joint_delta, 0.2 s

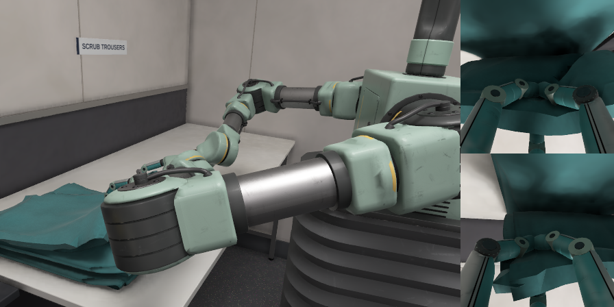R joints 85 28 -112 114 39 -84 66, 604 -76 919, 82 14 -56, 13 90 41, 4, tips 0 -8 142, 6 -1 140, -13 9 145. L joints 75 28 -98 112 41 -87 55, 610 54 922, 82 -15 -56, -12 90 -42, 3, tips 0 8 142, 5 -1 140, -14 -9 145. Torso joints 371. Base. Camera 224 670 1299, 19 -93 -31, -97 -23 8

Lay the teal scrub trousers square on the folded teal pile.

R489503501524498471517520t500522485i474489479m534479469 L490504498525498473518523t500478484i475512478m536521468
